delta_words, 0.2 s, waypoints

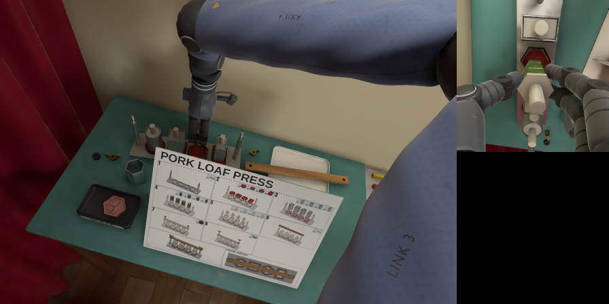R 4 658 502, -1 100 0, -10 0 -100, 28, tips 0 -26 176, 15 25 178, -15 25 178. Base. Camera 1608, 11 83 55, 99 -13 0

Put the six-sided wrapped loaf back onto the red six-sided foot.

R right 1 down 29 near 2 tipaway 0 close 15t500504499i500497499m500495498 B500500500
